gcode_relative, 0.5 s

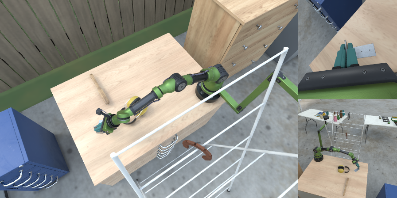R 737 -106 136, 63 -34 -70, -60 -78 -17, 6. Camera 674 303 1106, -25 -38 -89, -84 54 0

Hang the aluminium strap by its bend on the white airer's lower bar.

G91 G1 X-3.5 Y31.8 Z35.1 A10.5 B-11.7 C-3.4 S0.4
